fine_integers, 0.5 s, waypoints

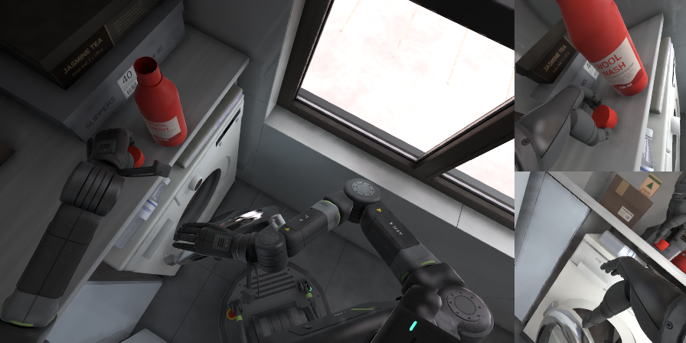R 317 235 897, 16 38 -91, 45 79 41, 96, tips 15 -12 123, 21 106 124, 4 106 125, -12 107 121, -28 105 102. L 533 329 1068, 14 0 -99, -99 3 -14, 37, tips 15 -19 124, 23 -73 125, 6 -71 125, -10 -42 56, -22 -42 51. Camera 220 185 1699, 31 -19 -93, -27 -96 10
31704,23525,89665,7529,29191,6412,9600,1510,-1215,12301,2111,10565,12424,427,10648,12491,-1236,10696,12144,-2795,10457,10206,53347,32941,106849,-21197,21769,-1506,3736,1476,-1940,12430,2335,-7295,12542,552,-7057,12499,-1037,-4206,5606,-2202,-4189,5094

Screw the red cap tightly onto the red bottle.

39729,19576,98720,13486,28900,10337,9600,1492,-1201,12307,2112,10562,12425,433,10680,12497,-1232,10686,12131,-2806,10511,10153,53025,33444,117472,-23161,19586,-1379,2295,1676,-4440,11830,2179,-5838,12228,652,-5957,12199,-1041,-4309,5602,-2139,-4114,5151
